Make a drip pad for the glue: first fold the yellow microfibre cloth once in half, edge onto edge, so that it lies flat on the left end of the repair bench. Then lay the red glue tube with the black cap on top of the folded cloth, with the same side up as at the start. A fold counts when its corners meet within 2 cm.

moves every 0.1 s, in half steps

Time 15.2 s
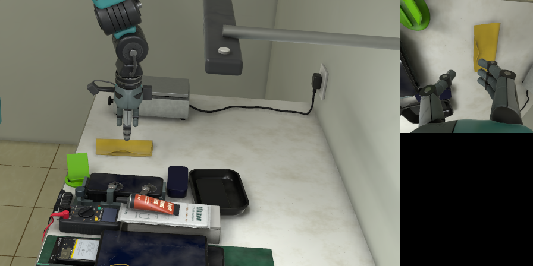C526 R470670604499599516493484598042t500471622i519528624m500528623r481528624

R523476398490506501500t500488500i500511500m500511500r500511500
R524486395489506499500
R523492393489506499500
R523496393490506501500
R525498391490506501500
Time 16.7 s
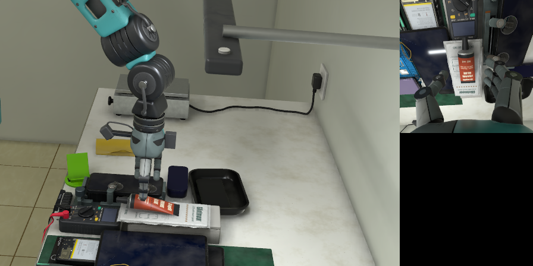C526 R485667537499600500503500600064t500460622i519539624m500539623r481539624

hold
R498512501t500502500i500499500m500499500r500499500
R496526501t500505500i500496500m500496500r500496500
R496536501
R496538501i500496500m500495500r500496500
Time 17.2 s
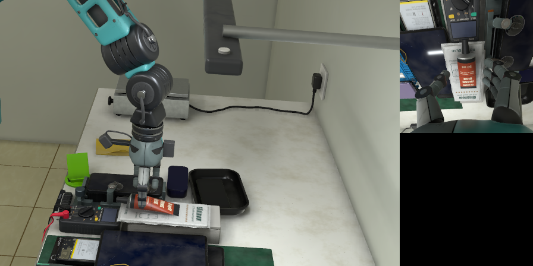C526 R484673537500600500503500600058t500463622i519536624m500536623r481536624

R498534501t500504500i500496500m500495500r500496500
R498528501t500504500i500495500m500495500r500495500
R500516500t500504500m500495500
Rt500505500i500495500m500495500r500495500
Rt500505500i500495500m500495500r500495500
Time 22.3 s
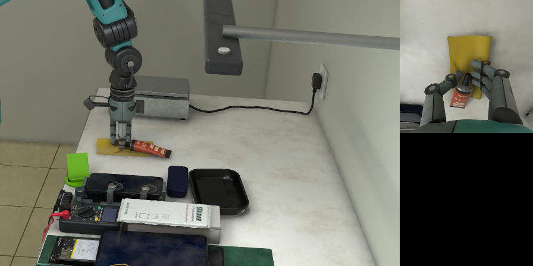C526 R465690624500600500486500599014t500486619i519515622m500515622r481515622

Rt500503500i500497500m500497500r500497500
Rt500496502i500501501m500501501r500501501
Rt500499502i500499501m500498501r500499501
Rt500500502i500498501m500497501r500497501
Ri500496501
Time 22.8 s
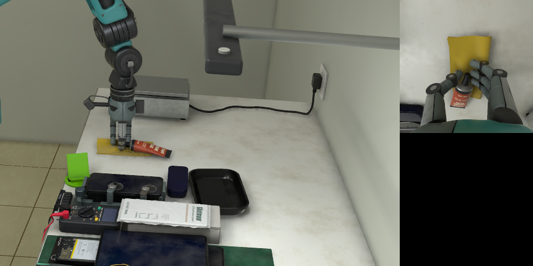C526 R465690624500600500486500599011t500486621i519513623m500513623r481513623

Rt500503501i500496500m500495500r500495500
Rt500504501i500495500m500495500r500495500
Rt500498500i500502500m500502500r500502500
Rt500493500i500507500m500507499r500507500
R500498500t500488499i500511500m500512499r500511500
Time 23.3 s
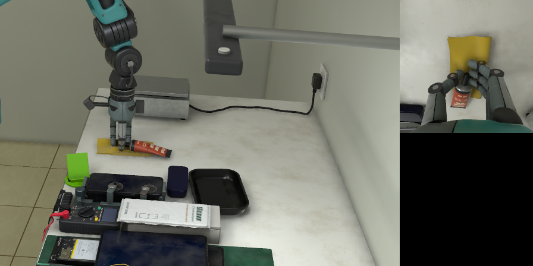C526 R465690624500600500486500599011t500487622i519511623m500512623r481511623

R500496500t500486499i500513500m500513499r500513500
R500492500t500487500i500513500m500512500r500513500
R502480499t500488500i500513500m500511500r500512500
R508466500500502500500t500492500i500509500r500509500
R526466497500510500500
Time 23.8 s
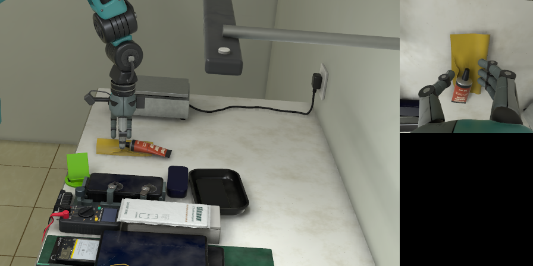C526 R465686624500600500487500599043t500471622i519528623m500528623r481528623

R546476495500520500500
R555488495500526500500t500499500
R550498494500528500500
R543502496500524500500
R534502496500516500500
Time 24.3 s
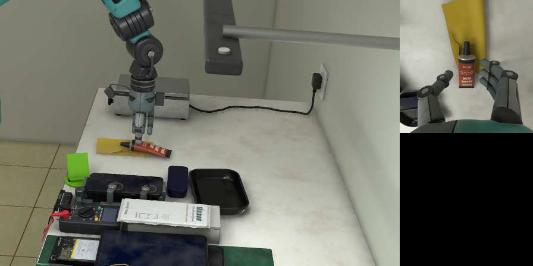C526 R478682622500600500508500600047t500469622i519530623m500530623r481530623

R520502498500508500500
hold
hold
hold
R498510499
R494520500500502500500
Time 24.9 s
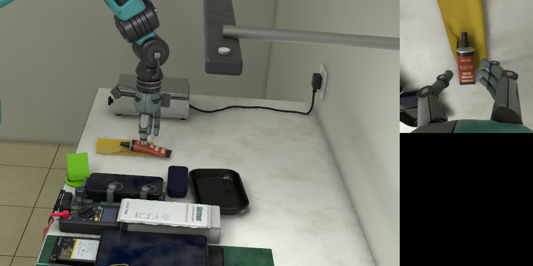C526 R480683622500600500512500599047t500469622i519530623m500530623r481530623

R494526500
R496528501
R498526501
R500518500
R500510500
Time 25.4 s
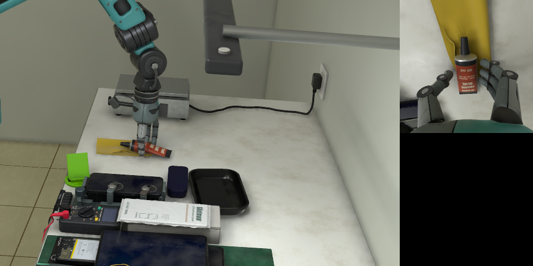C526 R479689622500600500512500599047t500469622i519530623m500530623r481530623

R500504500
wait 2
Rt500503500i500496500m500497500r500496500
Rt500505500i500495500m500495500r500495500
Ri500495500r500495500
Rt500505500i500495500m500495500r500495500
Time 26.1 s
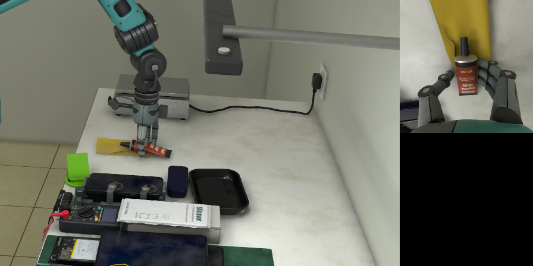C526 R479690622500600500512500599041t500471622i519526623m500527623r481527623

Rt500505500i500495500m500495500r500495500
Rt500505500i500495500m500495500r500495500
Rt500500501i500495500m500495500r500499500
Rt500502500i500499500m500499500r500499500
Rt500506498i500497499m500498499r500497499
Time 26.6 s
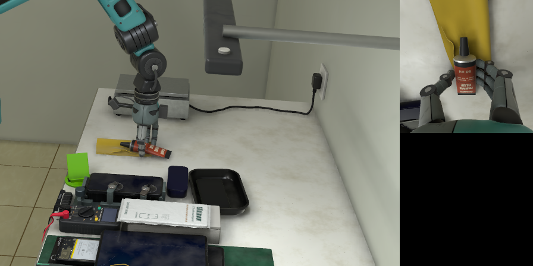C526 R479690622500600500512500599035t500473622i519522624m500523623r481523623

Rt500511497i500496499m500496499r500495499
R500498500t500511497i500495499m500495499r500494499
R500496500
R500490500
R500484500i500495499
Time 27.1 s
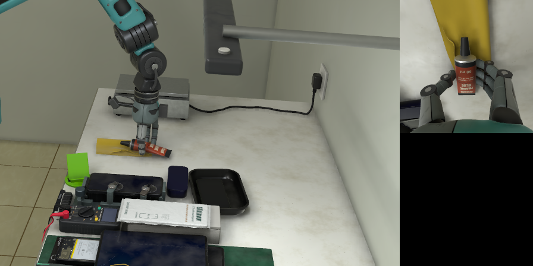C526 R479689622500600500512500599032t500476621i519521623m500522623r481522623

R500480500
R500478500
R500480500
hold
hold
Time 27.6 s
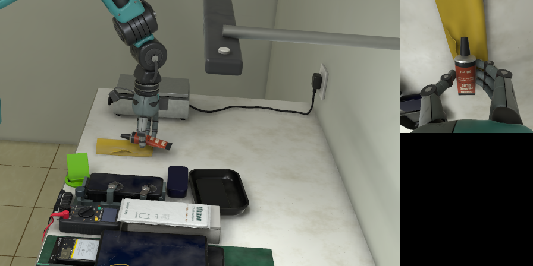C526 R479685622500600500512500599031t500476621i519521623m500522623r481522623

hold
R482500503500492500500
R462498505500482500500
R450498508500472500500
R450500508500470500500
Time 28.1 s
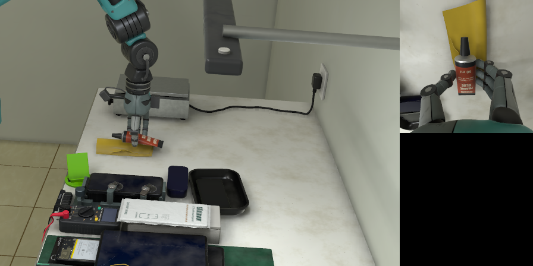C526 R473685623500600500500500600031t500476621i519521623m500522623r481522623

R456510506500478500500
R468520505500488500500
R482526501
R492522500
R498514501
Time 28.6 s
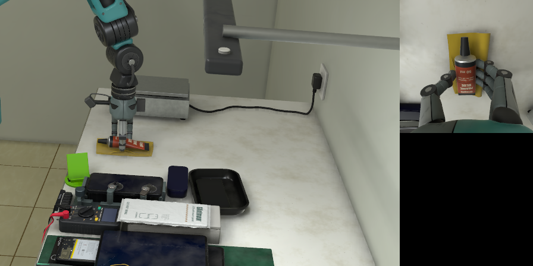C526 R465689624500600500489500599031t500476621i519521623m500522623r481522623

hold
hold
hold
R500498500t500507498i500498499m500498499r500497499
R500496500t500496500i500507500m500507500r500507500
R500496500t500484500i500518500m500517500r500517500
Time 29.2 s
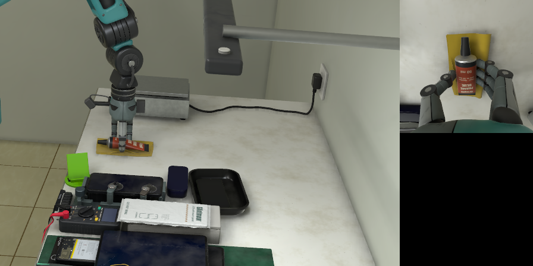C526 R465690624500600500489500599035t500475621i519524623m500525623r481525623

R500492500t500480500i500521500m500520500r500520500
R500474500t500482500
R500452500
R500432500m500504500
R500424500
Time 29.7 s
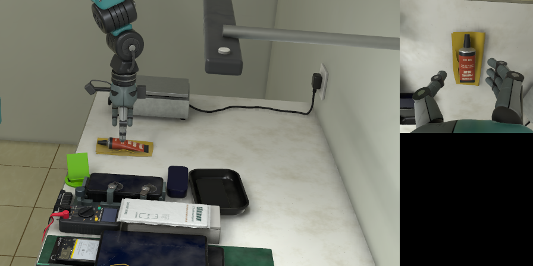C526 R465678624500600500489500599072t500456622i519543623m500543623r481542623

R500426500
R500438500
R500464500
hold
hold
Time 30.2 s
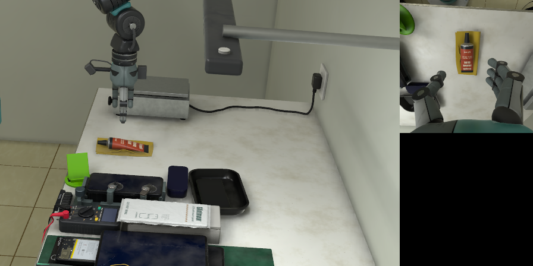C526 R465667624500600500489500599073t500456621i519543623m500543623r481543623

hold
hold
hold
hold
hold
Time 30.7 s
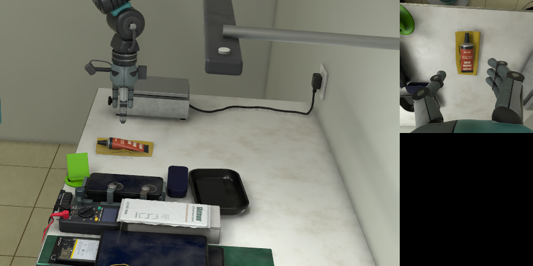C526 R465668624500600500489500599073t500456621i519543623m500543623r481543623

hold
hold
hold
hold
hold
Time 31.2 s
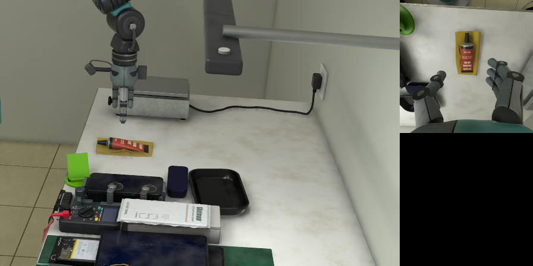C526 R465668624500600500489500599073t500456621i519543623m500543623r481543623

done
